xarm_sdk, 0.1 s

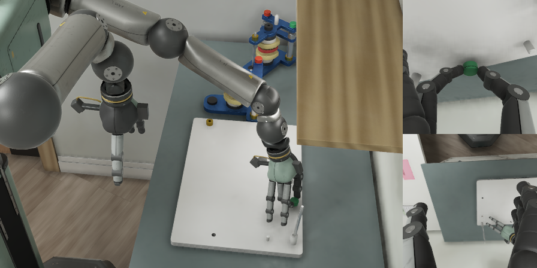R 351 -136 378, 0 0 -100, 0 100 0, 126, tips 0 -75 145, 23 74 147, 0 74 147, -23 74 147. L 745 44 44, 32 -18 -93, 49 87 0, 18, tips 0 20 145, 23 -91 139, 0 -16 146, -23 -93 137. Base. Camera 585 -939 1223, -6 72 -70, 100 9 0
right.set_servo_cartesian([350.8, -136.0, 378.3, 179.9, -0.2, 180.0])
right.set_gripper_position(850)
right.move_thumb(0.0, -75.3, 145.1)
right.move_index(23.0, 73.6, 146.7)
right.move_middle(0.0, 73.6, 146.7)
right.move_ring(-23.0, 73.6, 146.7)
left.set_servo_cartesian([744.8, 44.2, 44.1, 179.8, 21.8, 150.6])
left.set_gripper_position(120)
left.move_thumb(0.0, 19.9, 144.9)
left.move_index(23.0, -90.6, 138.7)
left.move_middle(0.0, -15.7, 146.3)
left.move_ring(-23.0, -93.2, 137.0)
base.move(0.0, 0.0, 0.0)

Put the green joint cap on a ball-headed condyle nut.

right.set_servo_cartesian([350.8, -136.0, 378.4, 180.1, -0.2, 180.0])
left.set_servo_cartesian([738.0, 60.2, 67.9, 179.8, 21.6, 153.0])
left.set_gripper_position(20)
left.move_thumb(0.0, 8.2, 140.9)
left.move_index(23.0, -86.1, 141.4)
left.move_middle(0.0, -0.5, 139.7)
left.move_ring(-23.0, -88.5, 140.1)
